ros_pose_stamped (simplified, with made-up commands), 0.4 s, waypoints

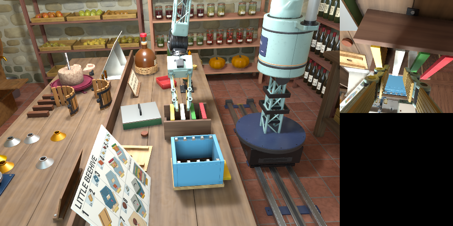R 671 585 123, -1 79 -62, -100 -1 0, 36. Base. Camera 717 1647 706, 1 -86 -50, -100 1 -4
pose: {position: {x: 0.6707, y: 0.5854, z: 0.1230}, orientation: {x: -0.637, y: 0.635, z: 0.311, w: 0.306}}
gripper: {position: 0.0364}
base: {forward: 0.0000, left: 0.0000, turn_left: 0.000}

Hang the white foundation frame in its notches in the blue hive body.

pose: {position: {x: 0.6713, y: 0.5896, z: 0.1120}, orientation: {x: -0.636, y: 0.636, z: 0.309, w: 0.307}}
base: {forward: 0.0000, left: 0.0002, turn_left: 0.000}
